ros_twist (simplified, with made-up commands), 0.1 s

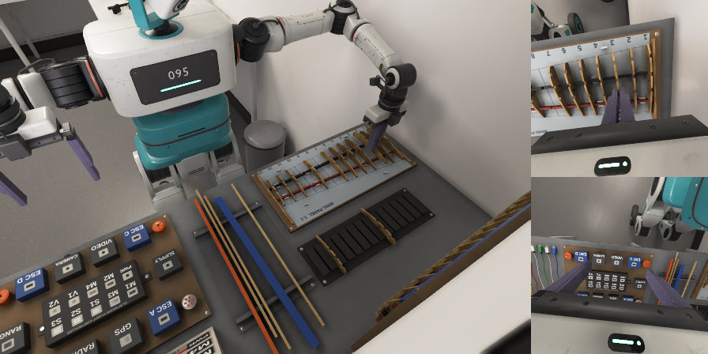R 269 -316 1052, 0 0 -100, 0 100 0, 128. L 346 536 847, -1 0 -100, -4 100 0, 3. Base. Camera 799 -117 1535, -56 30 -77, 47 88 1

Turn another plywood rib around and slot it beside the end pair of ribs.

right_twist: {linear: {x: 0.000, y: 0.000, z: 0.000}, angular: {x: 0.00, y: 0.00, z: 0.00}}
right_gripper: {position: 0.128}
left_twist: {linear: {x: -0.001, y: 0.000, z: -0.022}, angular: {x: 0.00, y: 0.00, z: 0.00}}
left_gripper: {position: 0.000}
cmd_vel: {linear: {x: 0.000, y: 0.000}, angular: {z: 0.00}}
